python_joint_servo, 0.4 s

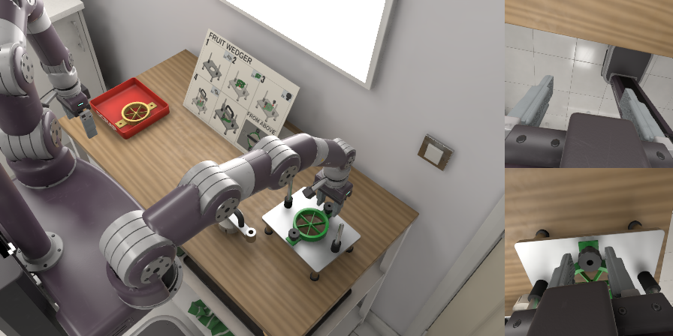R joints 4 82 9 39 -1 50 -4, 606 -229 1015, 0 -1 -100, 1 -100 1, 44. L joints 50 5 48 111 0 16 -50, 239 398 1155, 0 1 -100, 0 -100 -1, 94. Torso joints 980. Base. Camera -87 -612 2129, 44 44 -78, 71 -70 0
right.servo_j([0.070, 1.429, 0.164, 0.677, -0.016, 0.867, -0.073])
right.gripper.move(0.044)
left.servo_j([0.867, 0.090, 0.835, 1.931, -0.004, 0.275, -0.864])
left.gripper.move(0.094)
torso.move(0.980)
base.move(0.000, 0.000, 0.000)

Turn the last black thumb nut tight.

right.servo_j([0.074, 1.428, 0.164, 0.680, -0.007, 0.865, -0.961])
